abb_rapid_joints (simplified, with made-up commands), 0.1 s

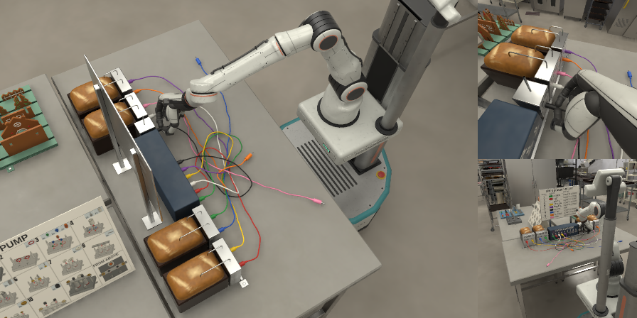R joints 10 22 93 -46 51 100, 737 -189 45, 45 18 -88, -5 -97 -22, 0, tips 22 52 155, 26 77 156, 9 64 90, -14 61 80, -31 58 73. Torso joints 351. Base. Camera 1070 799 1583, -29 -42 -86, -86 51 4
MoveAbsJ [10.5,22.3,92.9,-46.5,51.1,100.3], v10, fine, tool0;
g_MoveTo 0.0;
Set_thumb [21.5,52.2,154.6];
Set_index [26.2,76.7,156.1];
Set_middle [8.9,64.0,90.3];
Set_ring [-14.4,60.6,80.5];
Set_little [-31.4,58.5,73.0];
Set_torso [350.6];
Set_base [0.0,0.0,0.0];

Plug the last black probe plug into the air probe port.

MoveAbsJ [10.4,22.0,93.2,-46.5,51.1,100.2], v20, fine, tool0;
g_MoveTo 0.6;
Set_thumb [25.7,67.2,147.5];
Set_index [28.5,62.9,149.0];
Set_middle [8.8,63.6,90.9];
Set_ring [-14.6,60.8,80.5];
Set_little [-30.4,58.4,73.5];
